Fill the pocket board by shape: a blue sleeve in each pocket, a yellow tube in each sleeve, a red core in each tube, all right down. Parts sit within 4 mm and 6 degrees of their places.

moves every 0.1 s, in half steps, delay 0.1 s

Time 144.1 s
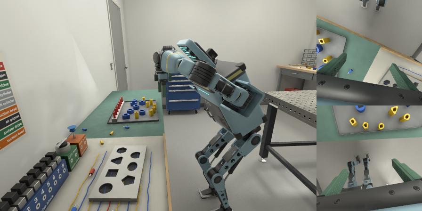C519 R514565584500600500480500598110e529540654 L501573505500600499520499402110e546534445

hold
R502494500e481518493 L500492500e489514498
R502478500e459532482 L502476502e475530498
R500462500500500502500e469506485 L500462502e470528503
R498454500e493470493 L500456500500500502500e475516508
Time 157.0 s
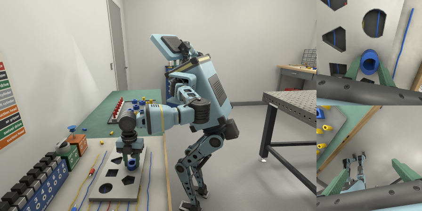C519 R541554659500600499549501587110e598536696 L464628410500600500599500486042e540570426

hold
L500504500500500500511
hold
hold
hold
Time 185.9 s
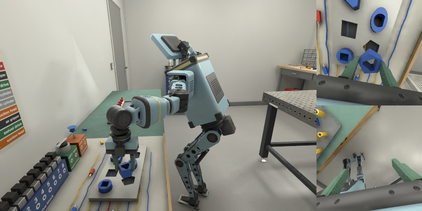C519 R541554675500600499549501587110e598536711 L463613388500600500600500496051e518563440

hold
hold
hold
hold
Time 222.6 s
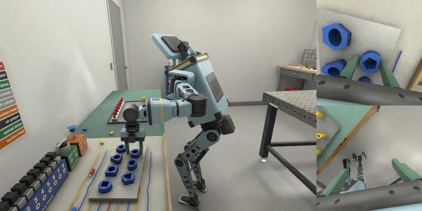C519 R541554677500600499549501587110e598536714 L465626431500600500600500496055e541570444

L478444540e483488497
L463466571e467494495
L451490599e448496494
L448500618e443500495
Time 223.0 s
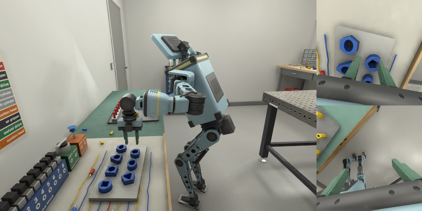C519 R541554677500600499549501587110e598536714 L460616440500600500600500496043e537568443

L452502629e435496496
L461500636e427496499
L467498639e420494505
L475502640e414496509
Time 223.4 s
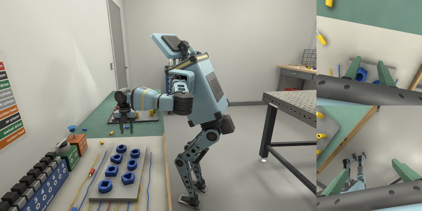C519 R541553677500600500549501587110e599535714 L449616467500600499600500496043e522567442

L482500641e409496514
L490498639e402492523
L498500642502498500500e398492532
L506502641
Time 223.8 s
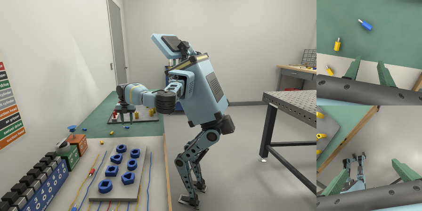C519 R541554677500600500549501587110e598535714 L445616498499600499600501496043e502565446

L514500640
L522500638
L530500637
L536500636e395488591
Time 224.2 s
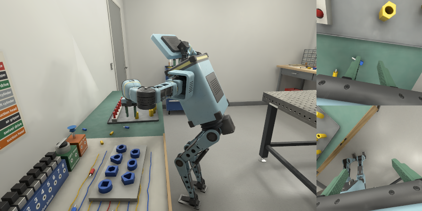C519 R541554677500600500549501587110e598536714 L448616528499600499600501497043e478563458

L544500635e400484609
L551498632
L558500626
L566500625
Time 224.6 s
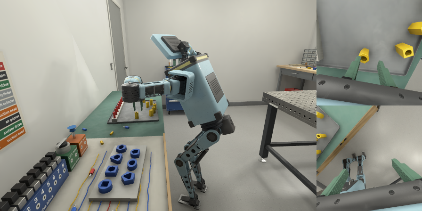C519 R541554677500600499549501587110e598536714 L456616557499600499600501497043e455561481

L572500622e449488650
L579500615e465488653
L579500605e480494645
L574502585500500498500e494500627
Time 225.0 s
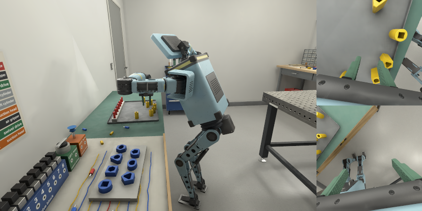C519 R541554677500600500549500587110e598535714 L472616584498600499600502497043e444559513

L559498566e501494593
L536500539e502498554
L517500518
hold
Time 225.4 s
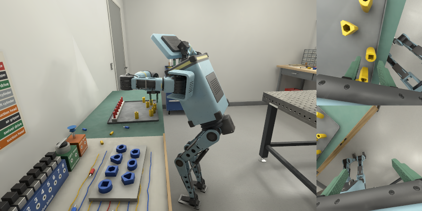C519 R541554677500600499549501587110e598536714 L484616599499600499600501497043e443558535

hold
hold
hold
L500510500
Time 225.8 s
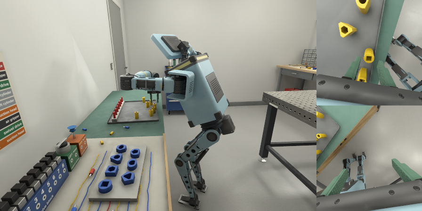C519 R541554677500600499549501587110e598536714 L485616599499600499600501497043e443558535

L498522500
L498528500
L500526500
L500520500
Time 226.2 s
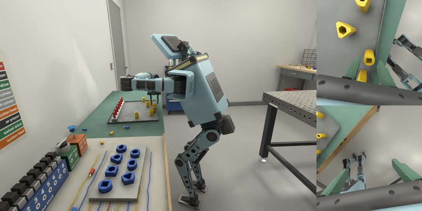C519 R541554677500600499549501587110e598536714 L485620599499600499600501497043e443561536

L500514500
hold
hold
L500500500500500502476
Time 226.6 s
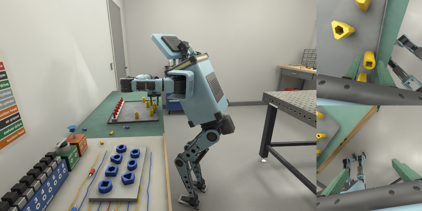C519 R541554677500600499549501587110e598536714 L485623599499600499600501497043e443563536

hold
L500500500500500500500
hold
hold
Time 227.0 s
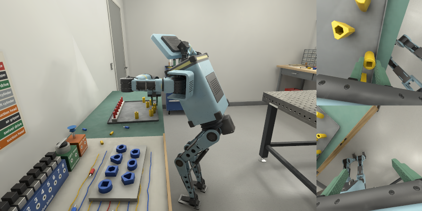C519 R541554677500600499549501587110e598536714 L485623599498600499600501497027e443562536

hold
L497484496
L493462491
L477430471
L459414448500502500500
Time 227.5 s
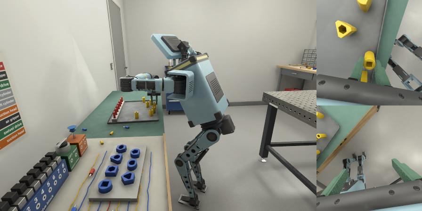C519 R541554677500600499549501587110e598536714 L484619599498600499600502497027e443560534

L441432420
L428462400500504500500e515490362
L423486387e529504350
L426496380498504500500e543512349
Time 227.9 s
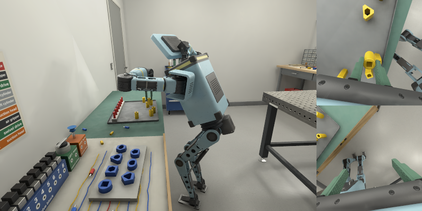C519 R541554677500600499549501587110e598536714 L472605583498600500600502495027e444555511

L430500375498504500500e560514353
L434498375500504500500
L439500372
L443502369498504500500
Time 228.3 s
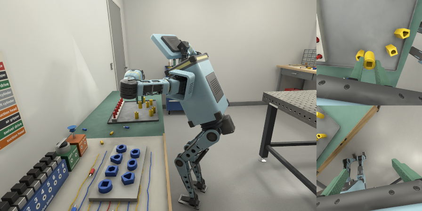C519 R541554677499600499549501587110e598536714 L457604556499600500600501492027e457558479

L447500369
L453500366498504500500
L458500363
L462500362498504502500
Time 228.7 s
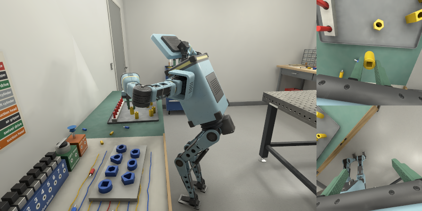C519 R541554677500600499549501587110e598536714 L446604527500600500599500490027e477562458

L468500361e586514454
L474500360498504500500e578518465
L480502359500504500500e571516475
L484502359500504500500e566510480
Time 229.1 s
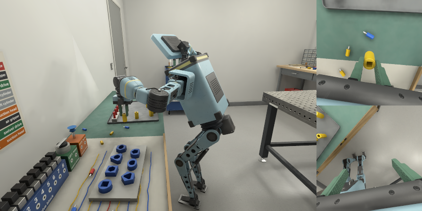C519 R541554677500600499549501587110e598536714 L440604497499600500599501487027e497565448

L490500358498504500500e554508485
L496500357e553496488
L502500358498502500500e545484491
L508498357498504500500e540486494
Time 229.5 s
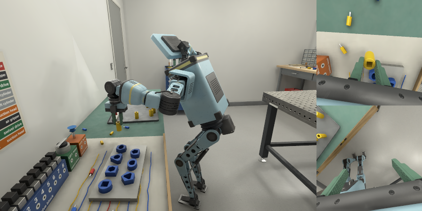C519 R541554677500600499549501587110e598536714 L438605466500600501599500485027e510566444

L514498360498504500500e528496496
L517500366498504500500e518496497
L518506384e510496498
L520510406496502501500e508498499
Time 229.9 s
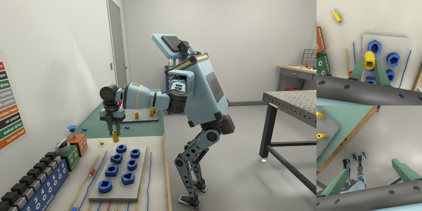C519 R541554677499600500549501587110e598535714 L441604436500600501598500482027e517564443

L513514441e506500499
L504520471e500506500
L498516490e498504500
hold
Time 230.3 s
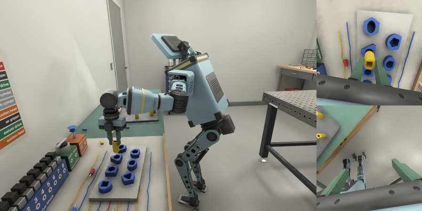C519 R541554677500600499549501587110e598536714 L445608422500600500598500481027e518565443

hold
hold
L500508502
L500518502502502500500
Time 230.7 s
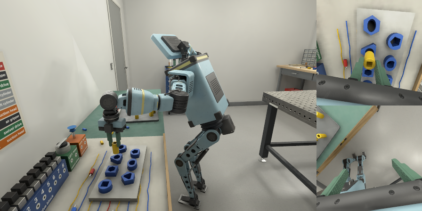C519 R541554677500600499549501587110e598536714 L445609422500600500598500481027e518565443

L500524500
L500522500
L500518500
L500514500
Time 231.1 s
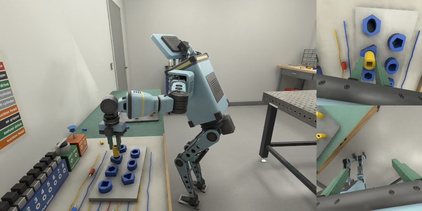C519 R541554677500600499549501587110e598536714 L445613422500600501598500480027e518565443

L500516500
L500524500
L500530500
L500532500e500510500
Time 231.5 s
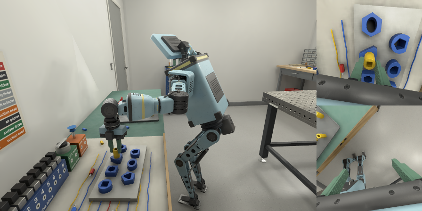C519 R541554677500600499549501587110e598536714 L445618422500600500598500480027e519566443

L500526500e500510500
L500520500e500506500
L500512500e500504500
hold
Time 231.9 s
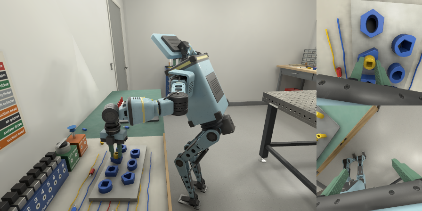C519 R541554677500600499549501587110e598536714 L445623422500600501598500480027e519567443

hold
hold
L500502500500500500511
hold
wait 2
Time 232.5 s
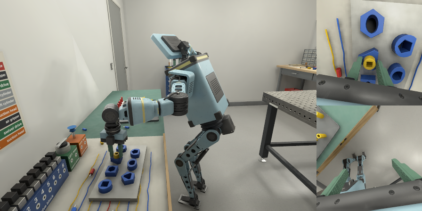C519 R541554677500600499549501587110e598536714 L445623422500600500598500480038e519567443

L500490500
L500474500
L501464506500500500503
L501468518500498500500
